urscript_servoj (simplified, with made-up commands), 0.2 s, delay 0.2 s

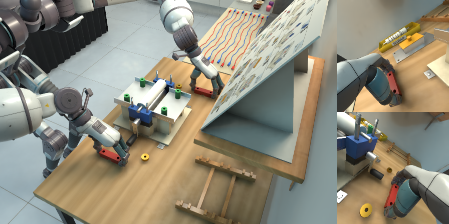R joints 136 67 -109 129 52 -65 72, 668 -253 822, 0 0 -100, 100 1 0, 80, tips 21 8 153, 33 108 155, 9 108 154. L joints 130 54 -101 105 59 -62 62, 827 237 822, -1 0 -100, -100 -1 1, 79, tips 22 -9 153, 34 -107 155, 9 -109 154. Torso joints 284. Base. Camera 1121 -715 1607, -32 65 -68, 89 45 1
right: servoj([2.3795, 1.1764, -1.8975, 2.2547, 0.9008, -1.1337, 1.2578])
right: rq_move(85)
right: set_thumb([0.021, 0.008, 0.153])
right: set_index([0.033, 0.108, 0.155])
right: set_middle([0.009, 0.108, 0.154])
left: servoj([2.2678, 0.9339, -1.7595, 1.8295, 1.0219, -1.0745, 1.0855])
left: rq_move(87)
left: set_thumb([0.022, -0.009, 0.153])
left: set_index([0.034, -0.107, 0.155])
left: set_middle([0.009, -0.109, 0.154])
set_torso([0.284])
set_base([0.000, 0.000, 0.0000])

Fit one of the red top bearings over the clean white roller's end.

right: servoj([2.3784, 1.1775, -1.8983, 2.2552, 0.8976, -1.1325, 1.2587])
right: rq_move(116)
right: set_thumb([0.023, 0.043, 0.149])
right: set_index([0.032, 0.089, 0.153])
right: set_middle([0.008, 0.091, 0.152])
left: servoj([2.3039, 0.9335, -1.7251, 1.8739, 1.0545, -1.1428, 1.0939])
left: rq_move(118)
left: set_thumb([0.023, -0.043, 0.150])
left: set_index([0.033, -0.091, 0.154])
left: set_middle([0.009, -0.090, 0.151])
